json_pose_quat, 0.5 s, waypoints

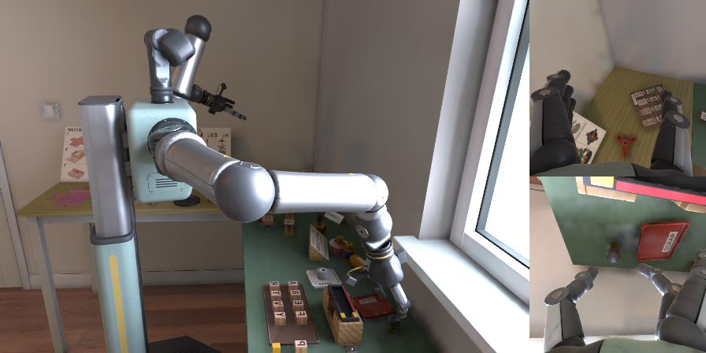R 540 -514 82, 34 0 -94, 0 100 0, 57, tips 0 -39 145, 23 103 129, 0 36 146, -23 102 129. L 401 565 392, 87 28 -40, 20 -95 -23, 126, tips 0 76 145, 23 -74 147, 0 -74 147, -23 -74 147. Base. Camera 34 -1100 627, 28 91 -31, 96 -29 2
{"right": {"position": [0.540, -0.514, 0.082], "rotation": [0.172, 0.002, 0.985, 0.000], "gripper": 0.057, "thumb": [0.000, -0.039, 0.145], "index": [0.023, 0.103, 0.129], "middle": [0.000, 0.036, 0.146], "ring": [-0.023, 0.102, 0.129]}, "left": {"position": [0.401, 0.565, 0.392], "rotation": [0.154, -0.836, -0.026, -0.525], "gripper": 0.126, "thumb": [0.000, 0.076, 0.145], "index": [0.023, -0.074, 0.147], "middle": [0.000, -0.074, 0.147], "ring": [-0.023, -0.074, 0.147]}, "base": [0.000, 0.000, 0.000]}

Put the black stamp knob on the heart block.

{"right": {"position": [0.550, -0.520, 0.071], "gripper": 0.049, "thumb": [0.000, -0.034, 0.145], "index": [0.023, 0.103, 0.128], "middle": [0.000, 0.034, 0.147], "ring": [-0.023, 0.102, 0.130]}, "left": {"rotation": [0.153, -0.837, -0.026, -0.525]}}
